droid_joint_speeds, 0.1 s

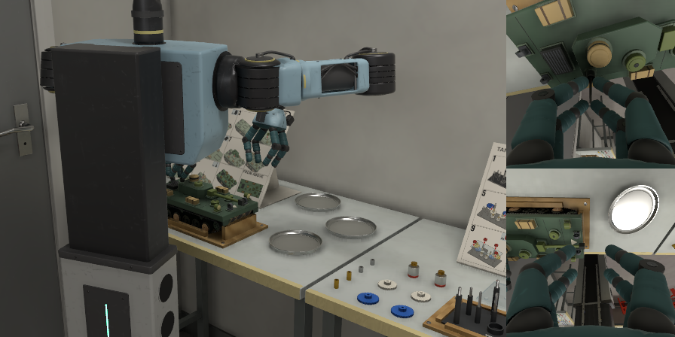R joints 92 49 -99 116 -74 85 -7, 354 -139 980, -30 10 -95, -32 -95 0, 36, tips 18 -26 131, 19 26 131, -19 27 131, -19 -27 131. L joints 78 31 -95 109 -91 96 -46, 343 103 919, -25 18 -95, -58 -82 0, 4, tips 18 10 130, 19 -10 130, -19 -10 131, -19 8 131. Torso joints 738. Base. Camera -1106 -678 1449, 89 34 -30, 36 -93 0

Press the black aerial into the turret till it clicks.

[0.00, 0.00, 0.00, 0.00, 0.00, 0.00, 0.00, 0.68, 0.000, 0.000, 0.000, 0.000, 0.000, 0.000, 0.000, 0.000, 0.000, 0.000, 0.000, 0.000, 0.22, 0.26, 0.19, 0.23, 0.26, 0.23, -0.04, 0.56, 0.000, 0.097, 0.007, 0.000, -0.092, 0.007, 0.000, -0.096, 0.004, 0.000, 0.099, 0.004, 0.000, 0.000, 0.000, 0.00]
